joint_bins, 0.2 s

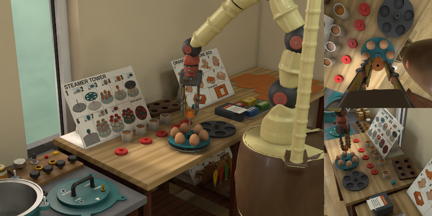R joints 16 -10 34 113 0 43 74, 422 -107 165, 0 0 -100, -100 0 0, 38. Torso joints 226. Base. Camera 75 1824 928, 22 -91 -36, -97 -24 0

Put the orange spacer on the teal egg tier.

128 129 129 128 128 126 128 63 128 128 128 128
